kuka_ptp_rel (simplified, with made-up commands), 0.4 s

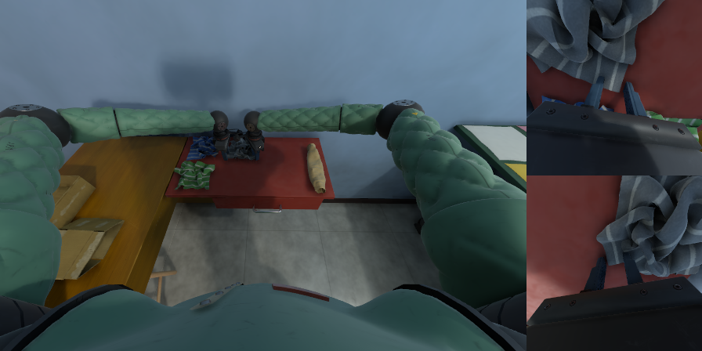R joints 79 21 -101 90 78 -74 -45, 785 41 775, 2 1 -100, 90 44 2, 31. L joints 82 41 -105 97 79 -70 -35, 789 193 774, 2 0 -100, -100 7 -2, 36. Torso joints 682. Base. Head 0 52. Camera 141 2 1434, 61 0 -79, 0 -100 0

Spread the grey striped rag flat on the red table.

R: PTP_REL {A1 -0.21, A2 -0.08, A3 -0.05, A4 -0.28, A5 -0.10, A6 0.14, A7 -0.15}
L: PTP_REL {A1 -0.34, A2 -0.19, A3 -0.04, A4 -0.37, A5 -0.17, A6 0.24, A7 -0.09}
